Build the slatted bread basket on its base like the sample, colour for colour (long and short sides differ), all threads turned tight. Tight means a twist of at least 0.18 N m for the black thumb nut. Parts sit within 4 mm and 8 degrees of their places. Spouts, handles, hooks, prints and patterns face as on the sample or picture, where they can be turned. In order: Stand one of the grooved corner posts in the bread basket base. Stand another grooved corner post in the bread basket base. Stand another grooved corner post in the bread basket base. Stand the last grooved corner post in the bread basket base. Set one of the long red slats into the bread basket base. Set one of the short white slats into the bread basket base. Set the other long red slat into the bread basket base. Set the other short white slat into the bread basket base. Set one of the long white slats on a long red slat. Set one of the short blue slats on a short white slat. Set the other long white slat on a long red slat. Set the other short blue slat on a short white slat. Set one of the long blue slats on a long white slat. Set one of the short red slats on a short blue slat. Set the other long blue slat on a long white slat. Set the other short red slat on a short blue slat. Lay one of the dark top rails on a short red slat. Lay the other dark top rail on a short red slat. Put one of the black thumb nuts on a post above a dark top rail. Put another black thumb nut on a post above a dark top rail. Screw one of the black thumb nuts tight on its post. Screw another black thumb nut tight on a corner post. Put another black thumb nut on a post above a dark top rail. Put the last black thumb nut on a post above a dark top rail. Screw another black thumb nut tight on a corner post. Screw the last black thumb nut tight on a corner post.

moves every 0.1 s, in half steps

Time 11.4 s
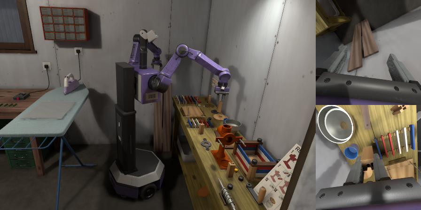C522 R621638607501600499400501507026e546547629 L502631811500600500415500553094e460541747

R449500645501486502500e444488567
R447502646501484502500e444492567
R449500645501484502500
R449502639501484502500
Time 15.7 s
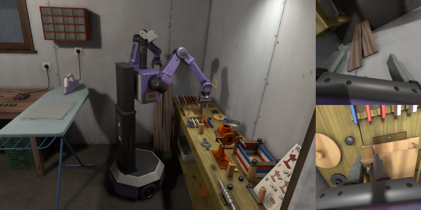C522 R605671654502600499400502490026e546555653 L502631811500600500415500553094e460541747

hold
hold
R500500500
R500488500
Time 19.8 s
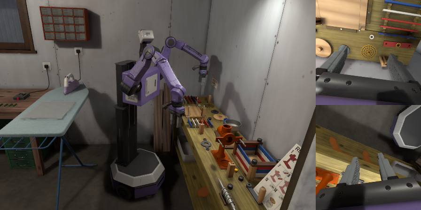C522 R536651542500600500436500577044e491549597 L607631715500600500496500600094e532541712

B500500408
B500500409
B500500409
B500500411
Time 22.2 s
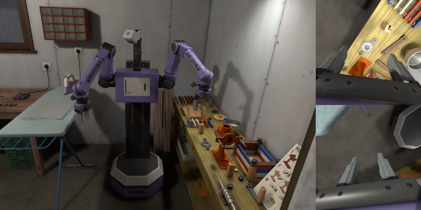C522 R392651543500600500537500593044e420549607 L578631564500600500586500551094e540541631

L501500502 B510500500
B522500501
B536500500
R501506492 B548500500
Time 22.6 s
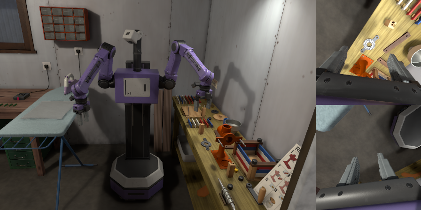C522 R392650536500600499537501593044e421549599 L579630557500600499586501551094e541541623

B557500500
B563500500
B567500500
B567500499
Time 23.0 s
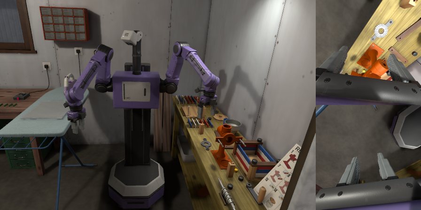C522 R394651511500600500537500593044e422549574 L580631531500600500586500551094e542541598

B565500499
B559500499
B551500500
B540500500
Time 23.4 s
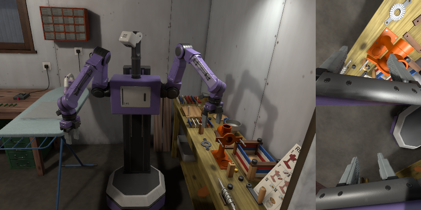C522 R395652485500600500537500593044e423549549 L581631506500600500586500551094e543541573

B528500500
B514500500
B504500505
B499500515
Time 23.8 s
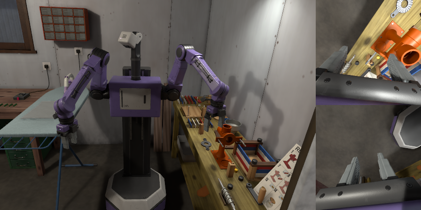C522 R396652478500600500537500593044e424549542 L582631499500600500586500551094e544541566

B499500523
B500500519
hold
hold
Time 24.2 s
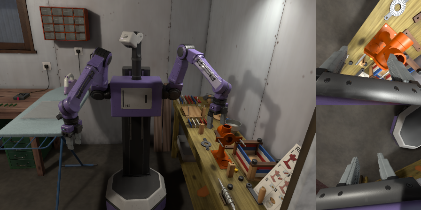C522 R402651475500600500533500595044e427549540 L587631505500600500583500555094e545541570

hold
hold
hold
hold
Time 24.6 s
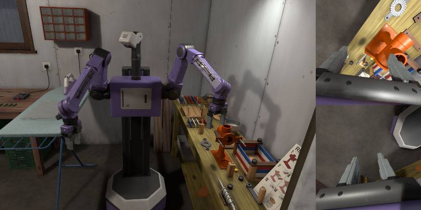C522 R401651475500600500533500594044e426549540 L586631505500600500583500555094e545541569

hold
hold
hold
hold
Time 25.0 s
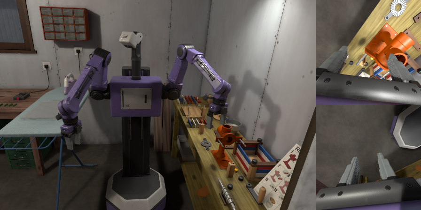C522 R401651475500600500533500594044e426549540 L586631505500600500583500555094e545541569

hold
L505484496e488500495
L508470491500498500460e481500487
L518466477498488501460e487504475
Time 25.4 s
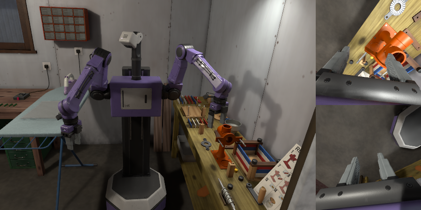C522 R401651475500600500533500594044e426549540 L587628504500600500583500556070e544541569

L529474463497476503463
L542486447497464505500
L553496435495458507500
L557502428492454506500
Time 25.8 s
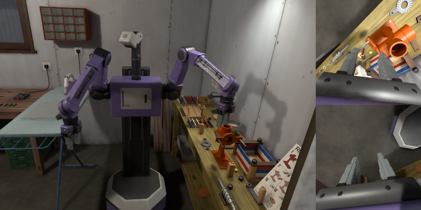C522 R401651475500600500533500594044e426549540 L593626496497600498571504570048e546543562

L557508428492452506500
L551518434491452505500
L544530440493452504500
L536544449493452504500
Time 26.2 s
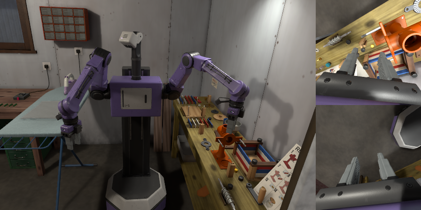C522 R401651475500600500533500594044e426549540 L601629485495600493551508586048e552550553

L528556456493452504500
L522568464490452503500
L514578470490452503500
L508588475490452501500
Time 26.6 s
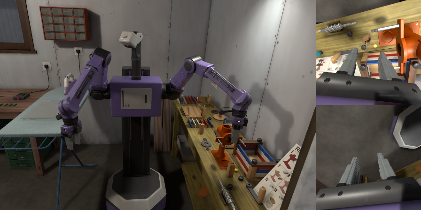C522 R401651475500600500533500594044e426549540 L604639479496599487526513596048e555555546

L503592479490452501500
L503590482492456499500
L503584485492458499500
L503570487493466501500
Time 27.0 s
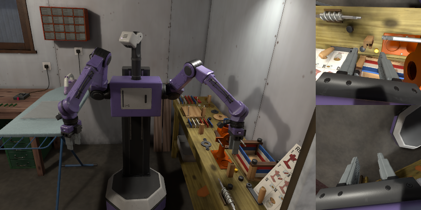C522 R401651475500600500533500594044e426549540 L605653476500598482502518598048e554559541

L501554492494474499500
L501532494
L500514497497492500500
L500504500
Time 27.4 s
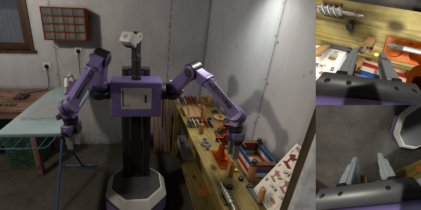C522 R401651475500600500533500594044e426549540 L605659475501598481494520598048e554562538

hold
hold
hold
hold
L500516497500500500496
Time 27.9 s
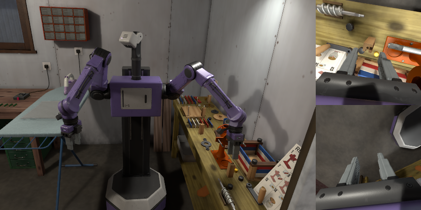C522 R401651475500600500533500594044e426549540 L605659475501598480493520598048e554562538

L499532493
L501556489
L501568486500498500500
L501564486
